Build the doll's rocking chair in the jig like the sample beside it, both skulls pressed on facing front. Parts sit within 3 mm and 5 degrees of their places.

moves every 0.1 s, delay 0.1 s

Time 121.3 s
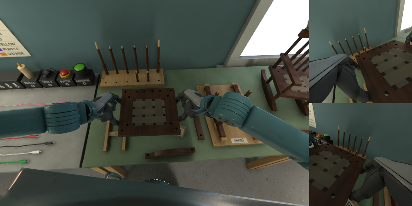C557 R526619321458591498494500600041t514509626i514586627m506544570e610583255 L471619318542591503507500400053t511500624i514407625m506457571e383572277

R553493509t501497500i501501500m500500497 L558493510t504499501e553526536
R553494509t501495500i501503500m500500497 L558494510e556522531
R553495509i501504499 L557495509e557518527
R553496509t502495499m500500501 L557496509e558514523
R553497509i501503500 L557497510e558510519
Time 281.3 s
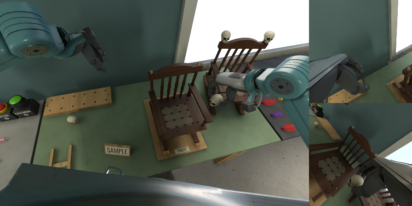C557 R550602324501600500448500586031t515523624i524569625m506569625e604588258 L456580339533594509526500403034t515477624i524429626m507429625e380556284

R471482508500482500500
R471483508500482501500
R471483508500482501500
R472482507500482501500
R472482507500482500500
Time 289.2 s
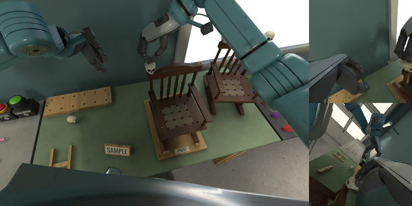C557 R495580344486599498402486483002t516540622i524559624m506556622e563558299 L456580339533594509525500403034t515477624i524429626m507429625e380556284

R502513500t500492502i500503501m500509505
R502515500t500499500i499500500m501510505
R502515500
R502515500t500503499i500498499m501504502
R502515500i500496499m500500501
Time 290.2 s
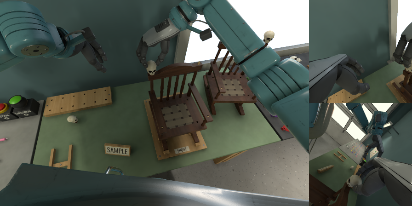C557 R495583344485599498403485483025t513528625i524567626m506568627e564560298 L456580339533594509525500403034t515477624i524429626m507429625e380556284

R502513500t508546476i496475491m499473487
R502516500t508546476
R503518501t509545477
R503520501t509542478i496475491m507479489
R504521501t508540481i497476492m507481490
Rt506536484i497477493m505481491
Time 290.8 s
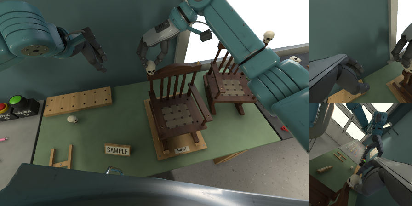C557 R495584345484599498403484483021t515532624i525570626m503565626e564561298 L456580339533594509525500403034t515477624i524429626m507429625e380556285

Rt502533485i496476493m500481491
Rt501531487i495478493m500482492
Rt502529488i495479494m501483493
Rt502529489
R503521500t502532486i495477493m501482492
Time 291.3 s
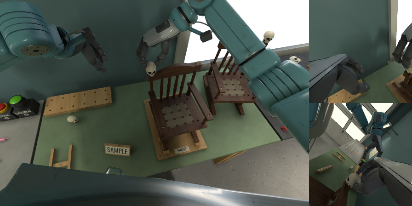C557 R495584345484599498403484483022t517531624i526571626m504565626e564561298 L456580339533594509525500403034t515477624i524429626m507429625e380556285

R503522500t503537482i495473491m501479490
Rt504541478i495471490m501477488
Rt505545475i494468489m500474487
Rt505545473i493468488m499473486
Rt504544475m496474487
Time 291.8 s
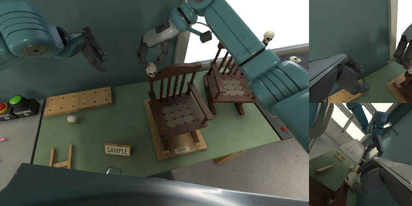C557 R495584344484599498403484483021t518533623i525571626m508566626e564561298 L456580339533594509525500403034t515477624i524429626m507429625e380556285

Rt505543476i497469489
hold
hold
R502516501t505532483i492471491m498487493
R502510501t506522489i490474493m499497499
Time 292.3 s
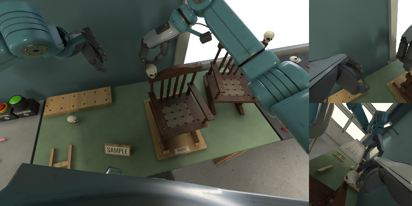C557 R495585344484599497403484483004t513543620i531573626m507550619e564561298 L456580339533594509525500403034t515477624i524429626m507429625e380556285

R502506500t505516493i491477494m499500500
R502503500t505509497i494480496m499503502
R501499501t504502500i496484497m500506503
R500495501t503500500i498490498
R499492501t501502499i500498499m500500499
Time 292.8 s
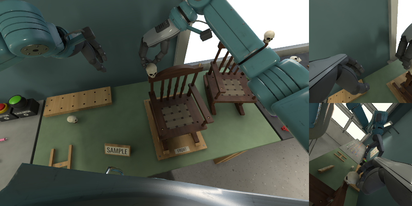C557 R496583344486599497402486483009t512538622i525570626m506555622e564560298 L456580339533594509525500403034t515477624i524429626m507429625e380556284

R499491500t499503499i501505501m500496498
R500494500t499501499i502508501m500497498
Rt499494500i500507500m500504500
Rt501486502i499507499m500514503
Rt502480503i498510499m500521504
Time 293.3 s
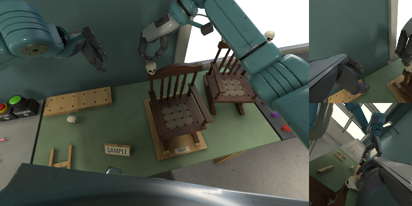C557 R495580344487599497402486483012t512538621i526574626m506555621e563558299 L456580339533594509525500403034t515477624i524429626m507429625e380556284

R500500500t502480503i499509500m500524504
Ri499504500m500522503
Rt501493501i500499500m500518502
Rt501497500i500496499m500504500
Ri500496500m500496500
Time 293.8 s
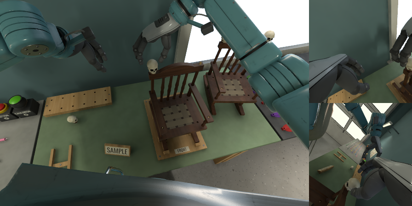C557 R495580344487599497402486483053t514516624i524582626m506586626e563558299 L456580339533594509525500403034t515477624i524429626m507429625e380556284

R500501500m500493500
R499503500501500498500
R499505500501500496500
R499503500
R499501500500500499500
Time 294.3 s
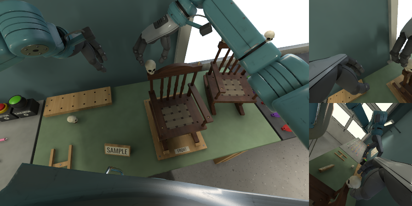C557 R495582344490599498402490483049t515515624i524579626m506579626e563558299 L456580339533594509525500403034t515477624i524429626m507429625e380556284

hold
hold
hold
R499504499500500497500
R498507499501500494500
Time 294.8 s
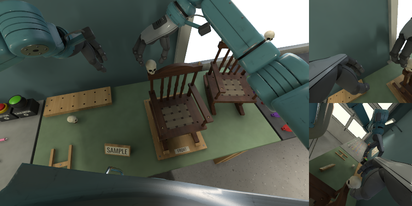C557 R495582344491600498402491483049t515515624i524579626m506579626e562557299 L456580339533594509525500403034t515477624i524429626m507429625e380556284

R497508499502500493500
R497507500501500494500
R499504500
R500502500
hold
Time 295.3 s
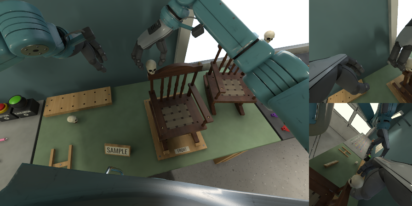C557 R494585344500600500401500483049t515515624i524579626m506579626e560556299 L456580339533594509525500403034t515477624i524429626m507429625e380556284

Rt500502500i500497500m500497500
Rt500504500i500495500m500495500
Ri500494500m500495500
Rt500504500i500494500m500495500
Rt500504500i500494500m500495500
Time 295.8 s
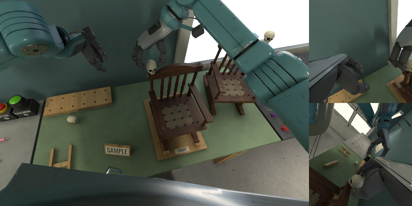C557 R495585344500600500401500483040t515519624i524574626m506574625e560557299 L456580339533594509525500403034t515477624i524429626m507429625e380556284

Ri500494500m500495500
Rt500504500i500494500m500495500
Rt500504500i500494500m500495500
Rt500499500i500499500m500494500
Rt500503499i499497499m500499499
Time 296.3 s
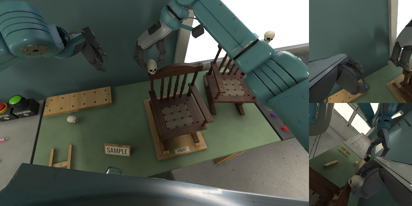C557 R495585344500600500401500483031t515521625i524567626m506568626e560557299 L456580339533594509525500403034t515477624i524429626m507429625e380556284

Rt500508498i499496498m500498498
Rt500508499i499497499m500500499
Rt500508499i500497499m500498499
R500499500t501507499i500496499
R499498500m500497499
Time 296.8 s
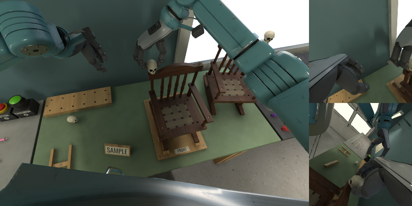C557 R495585344500600500401500483031t515522624i524567625m506568625e560557299 L456580339533594509525500403034t515477624i524429626m507429625e380556284

R499496500
R500496500
hold
Rt501507499
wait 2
R500501500500502500500
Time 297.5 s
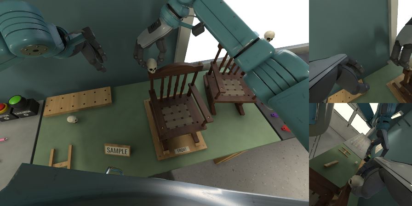C557 R494584344500600500401500483031t515522624i524566625m506568625e560556299 L456580339533594509525500403034t515477624i524429626m507429625e380556284

R500502500500504500500
R500503500500505500500
R500504500500505500500
R500503500500504500500
hold
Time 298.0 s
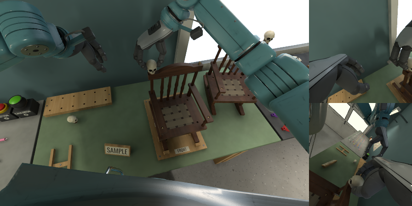C557 R494585344500600500400500490030t515522624i524566625m506568625e562558299 L456580339533594509525500403034t515477624i524429626m507429625e380556284

hold
Rt501506499 L493508500499499501500t500502500i500498500m500498500
Rt500502500i500499500m500499500 L485517499499497502500t500508500i500492500m500492500
Rt500499500i500501500m500501500 L477524498499496502500t500511500i500489500m500489500
Rt500499500i500502500m500502500 L473529497498495503500
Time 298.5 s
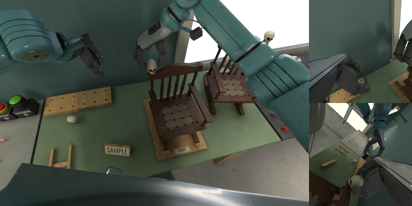C557 R494585344500600500400500491032t515521624i525567625m506568625e562558299 L450587339531595509529500404046t515483625i524422626m507422626e377556279

R500500500t500498500i500502500m500502500 L469533497498495504500
Rt500497500i500503500m500503500 L467536497498494504500
R500498500t500494500i500507500m500507500 L466537497498494505500
R500496500t500492500i500511500m500510500 L466537497497493505500
R500490500t500495500 L465537497497493505500
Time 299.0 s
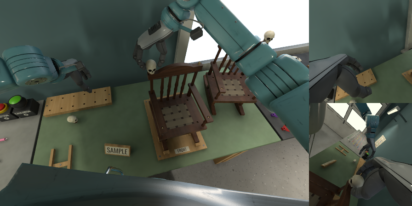C557 R494585344500600500400500491042t515517624i525572625m506574625e562558299 L434603337523597508538498407056t515488624i524418626m507417626e372555270

R500484500i499506500e501488503 L465537497498493505500
R500477499 L466536497498493505500
R501473499 L466537497497493505500
R504477497 L466538497497493505500
R509485494 L467538497497493506500
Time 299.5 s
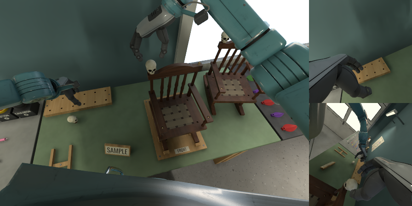C557 R495574344500600500400500491053t515513624i524580626m506580625e562552300 L413626335513599505551498414056t515488624i524418626m507417626e369555263

R518495487 L467537497498493506500
R525502481 L467536497498493505500
R533510477 L466536498498494505500e503508502
R538516475 L467535498498494505500
R540520475 L476530498498495504500
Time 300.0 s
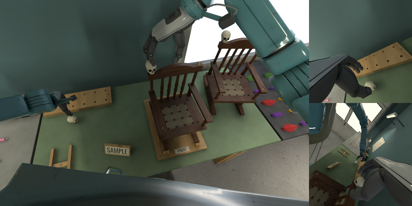C557 R507575335500600500400500491053t515513624i524580626m506580625e574557297 L397644334504600501560499420056t515488624i524418626m507417626e370559263

R540520476 L486525498498497502500
R539522476 L493518500499498501500
R539522476 L497512500500499501500
R539522476 L500506499
R540522476
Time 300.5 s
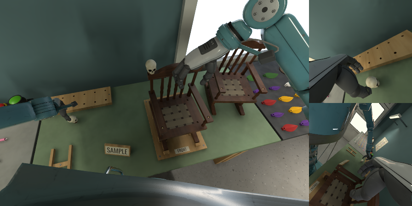C557 R531587321500600500400500491053t515513624i524580626m506580625e599570281 L391654333501600499564499423056t515488624i524418626m507417626e372564264

R540523476e535506464 L500500500
R539522476
R539522477
R538522477
R534520479
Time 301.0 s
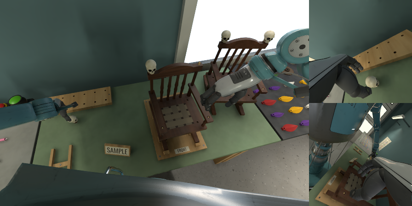C557 R552599308500600500400500491053t515513624i524580626m506580625e616572260 L391654333501600500564499423056t515488624i524418626m507417626e372564264

R529516482
R522512487
R515509491
R508505496500500499500
hold
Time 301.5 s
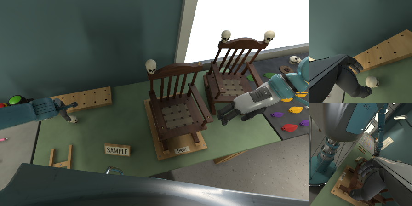C557 R562605302500600500400500491053t515513624i524580626m506580625e622570249 L391654333501600500564499423056t515488624i524418626m507417626e372564264

R500500500
hold
L500501500
L501510501
L501519501500500501500
L500523501
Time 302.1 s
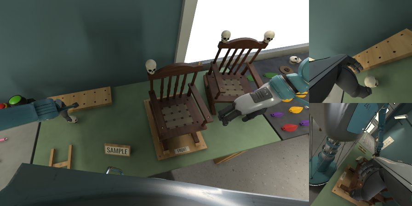C557 R562605302501600500400501491053t515513624i524580626m506580625e623569249 L391658334500600500564500423056t515488624i524418626m507417626e374567265

L500522500
L500517499
L500512500
L499506500
hold
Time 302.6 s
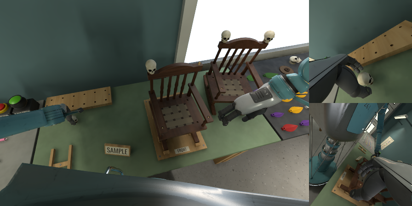C557 R562605302501600500400501491053t515513624i524580626m506580625e622569249 L391666334500600500564500423056t515488624i524418626m507417626e377572265

hold
Lt500496500i500502500m500503500
Lt500494500i500505500m500505500
Lt500494500m500505500
Lt500495500i500505500m500505500
Lt500496500i500506500m500506500
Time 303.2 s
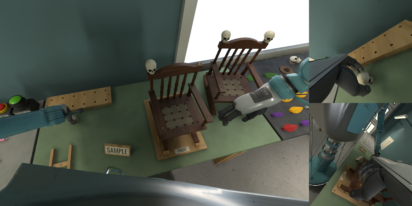C557 R562605302501600500400501491053t515513624i524580626m506580625e622569249 L391666333500600500564500423045t515483624i524423626m507423626e377572265

Lt500496500m500506500
Lt500496500i500506500m500506500
Lt500496500i500506500m500506500
Lt500496500i500506500m500506500
Lt500501500i500506500m500501500
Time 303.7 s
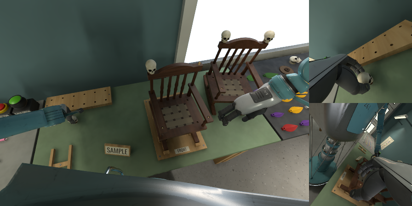C557 R562605302501600500400501491053t515513624i524580626m506580625e622569249 L391666333500600500564500423033t515479625i524431626m507431626e377572265

Lt500497499i500502499m500502499
Lt500492498i500502499m500503498
Lt501490498
Li499503500
Lt501493499i499503499m499504499
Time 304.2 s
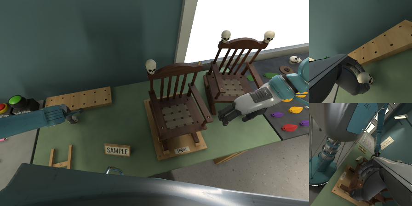C557 R562605302501600500400501491053t515513624i524580626m506580625e622569249 L391666333500600500564500423031t515478624i524432625m507431625e377572265

hold
Lt500493499
L500499500
L500492500
L500484500
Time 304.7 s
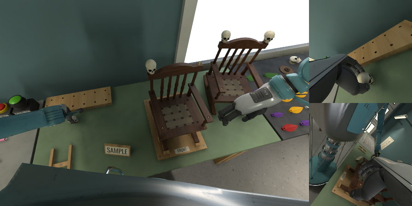C557 R562605302501600500400501491053t515513624i524580626m506580625e622569249 L391665333500600500564500423031t515478624i523432625m506431625e376572265

L502480501500501500500
L506479503500504500500
L517475506500507500500
L528470510500510500500
L537469513500512500500e501492510
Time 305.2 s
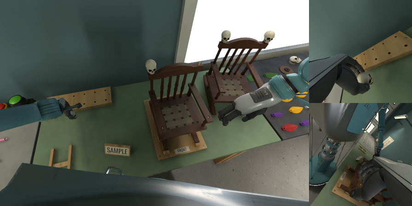C557 R562605302501600500400501491053t515513624i524580626m506580625e623569249 L396654335500600500558500418031t515478624i523432625m506431625e374567265

L541469514499513500500
L544470514499513499500
L545472514499512499500
L545472515499513500500
L544470515500513500500
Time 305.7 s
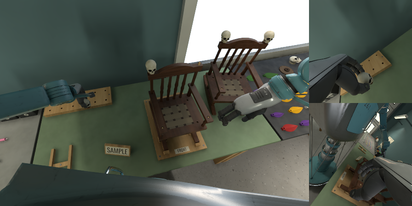C557 R562605302501600500400501491053t515513624i524580626m506580625e622569249 L421637344500600498535499406031t515478624i523432625m506431625e377566273

L543470515500513499500
L543470514499513499500
L543470514499514500500e517498525
L543469515500514500500e519496526
L543469515500513499500
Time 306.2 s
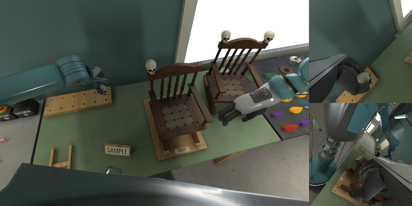C557 R562605302501600500400501491053t515513624i524580626m506580625e622569249 L444620351499600498511498401031t515478624i523432625m506431625e386566285

L543470515499513499500
L543470515499513499500
L543470515500513499500
L543470515500513500500
L544471514500513500500
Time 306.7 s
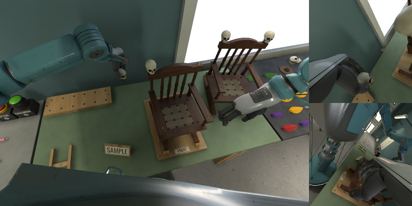C557 R562605302501600500400501491053t515513624i524580626m506580625e622569249 L464606359500600497489497401031t515478624i523432625m506431625e397565296

L545471513500513499500e533486523
L546472512500513499500e533484521
L546473510500514499500
L548475507500514499500
L549477503501513499500
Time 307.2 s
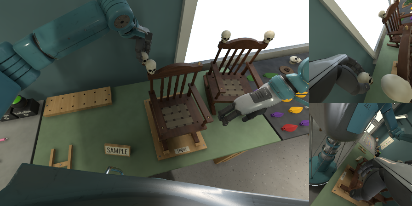C557 R562605302501600500400501491053t515513624i524580626m506580625e622569249 L492589365500600496462496408031t515478624i523432625m506431625e419556310

L550479500501513499500
L550480496501512499500
L551482492501511500500
L551485489502511500500
L551488487502511499500t499493499e538487501
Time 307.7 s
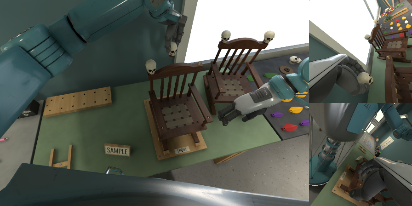C557 R562605302501600500400501491053t515513624i524580626m506580625e622569249 L519580363500600498443498418031t515478624i523432625m506431625e441550314

L550492485502511499500
L546497485501510500500
L533502488501508500500e524494496
L519506493501506499500e510493499
L508507497500504499500e502495500
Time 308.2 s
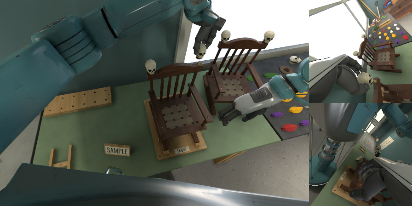C557 R562605302501600500400501491053t515513624i524580626m506580625e622569249 L539579356500600500430500429031t514478624i523432625m506431625e455545313

L503506499e500497500
L501504500
hold
hold
hold
hold
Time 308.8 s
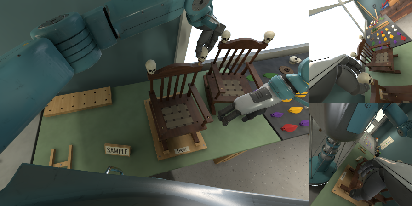C557 R562605302501600500400501491053t515513624i524580626m506580625e622569249 L540581356500600499429500430031t514478624i523432625m506431625e456545313

L499501499500500503500
L499503498501499505500e505492500
L500504499501499504500
L500504500e502494501
L500504500e499495501
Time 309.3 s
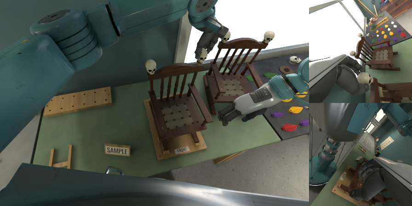C557 R562605302501600500400501491053t515513624i524580626m506580625e622569249 L539582356495600500430497429031t514478624i523432625m506431625e457542313

L499504500e498495501
L499504500e499496501
L500504500e498497500
L500505500e501497501
L500504500e501497501
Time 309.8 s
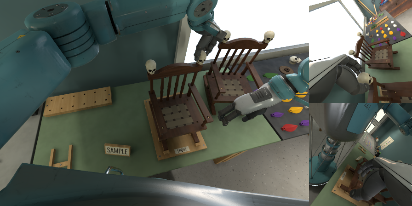C557 R562605302501600500400501491053t515513624i524580626m506580625e622569249 L539585356495600500430497429031t514478624i523432625m506431625e456540313

Le499499500
Lt501492499m501503500
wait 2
L500501500t501495499i500502500m500503499
Lt500498500i500501500m500501500
Lt500501500i500499500m499500500
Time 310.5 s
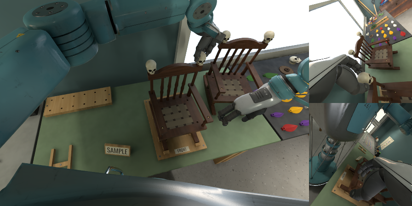C557 R562605302501600500400501491053t515513624i524580626m506580625e622569249 L539585356495600500430497429032t515478625i524432625m507431626e456540313

Lt500501500m500498500
Lt500502500i500498500m500498500
Lt500502500i500497500m500497500
Lt500505500i500494500m500493500
Li500493500
hold
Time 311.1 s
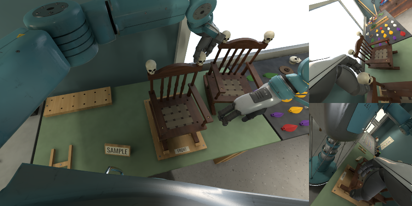C557 R562605302501600500400501491053t515513624i524580626m506580625e622569249 L539585356495600500430497429041t514482625i524427625m507425626e456540313

Li500497500
Lt501500500
Lm500500499
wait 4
L500499500
L500498500
L500497500
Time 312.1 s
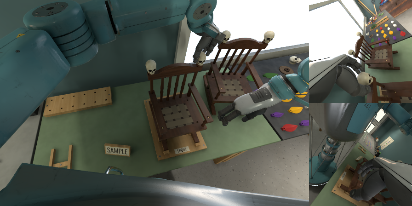C557 R562605302501600500400501491053t515513624i524580626m506580625e622569249 L539585356495600500430497429046t515484625i524423625m507423625e456540313

L500495500
L500494500
L499493500502500497500
L498492499504500494500t500497500i500502500m500502500
L497492498506500491500t500495500i500505500m500504500
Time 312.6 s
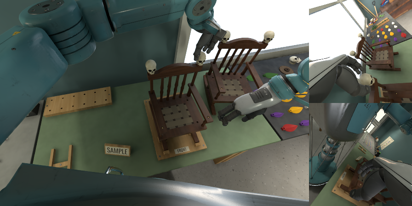C557 R562605302501600500400500491053t515513624i524580626m506580625e622569249 L539582356498600502429500429046t515484625i524423625m507423625e455539313

L497493498507500489500t500495500m500504500
L498496498t500495500i500505500m500504500
Lt500495500i500504500m500504500
Lt500495499i500502500m500502500
Lt501480495i499510498m499509498
